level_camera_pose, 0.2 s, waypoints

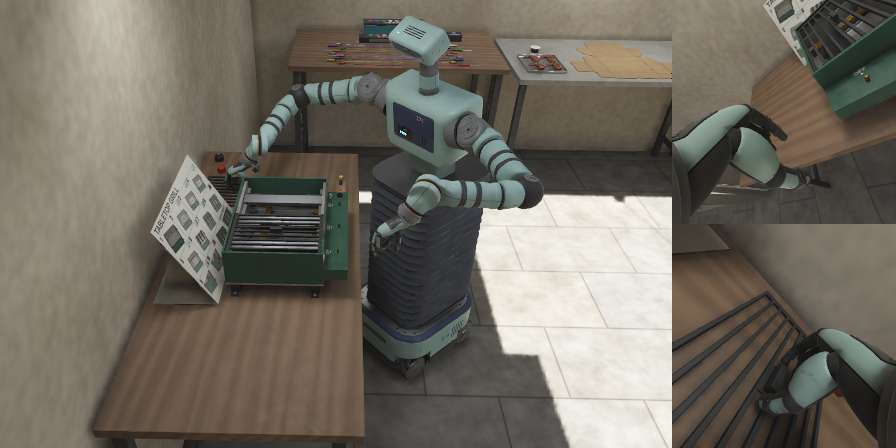R -363 1155 1795, 0 100 0, -100 0 8, 31, tips 12 9 105, 13 69 105, 5 37 63. L 145 964 1191, 0 100 0, 94 0 34, 31, tips 13 -9 105, 12 -69 106, 5 -36 62. Base. Camera 1176, 1 59 81, 100 -1 0
R409789699500600500400500508031t500500500i500500500m500500500 L536741548500600500594500534031t500500500i500500500m500500500 B500500500

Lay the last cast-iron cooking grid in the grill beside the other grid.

R409789699500600500400500508021t500507500i500492500 L536741548499600500594501534031 B500500501
